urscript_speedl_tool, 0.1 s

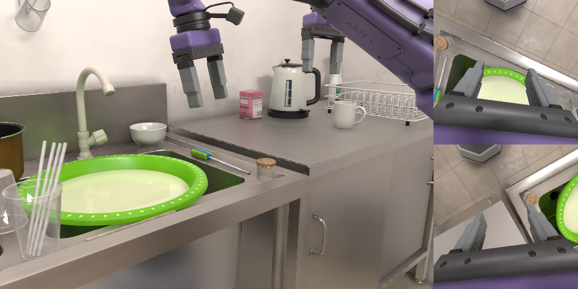R 251 64 952, -4 99 -15, -92 -9 -38, 70. L -16 104 747, 21 98 -4, -58 9 -81, 70. Camera 725, 0 26 97, 100 0 0

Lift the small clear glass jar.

speedl(in_tool([-0.025, 0.029, 0.024, -0.22, 0.22, 0.65]), a=5) # right
rq_move(65) # right
speedl(in_tool([-0.044, -0.110, 0.087, 0.23, 0.38, -0.46]), a=5) # left
rq_move(65) # left
